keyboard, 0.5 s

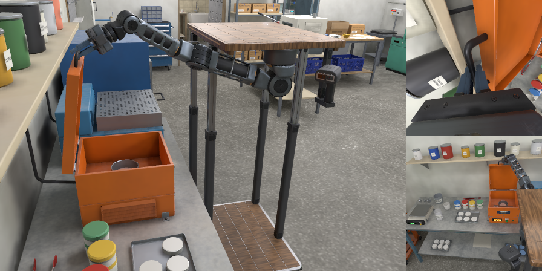R -447 244 1228, -77 45 -45, 44 89 12, 12. Camera 883, 1 41 91, 100 -2 0

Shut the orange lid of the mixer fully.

> d88 f24 w24 i5 e2 l11 x3
